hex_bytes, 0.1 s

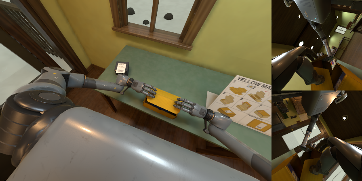R 265 532 194, -66 50 56, -63 -78 -4, 60, tips 16 13 124, 27 87 125, 6 90 124, -16 84 121. L 95 533 278, 85 50 -19, -34 78 53, 62, tips 17 -11 124, 27 -89 125, 6 -90 124, -16 -86 121. Base. Head 21 60. Camera 686, 0 87 50, 100 0 0

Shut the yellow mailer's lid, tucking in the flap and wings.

85A7CD82280579D76B6638057EF80380080080080080080080080080085483181E7FE79189E84D80080080080080080080080D7FF800800800800800800800800
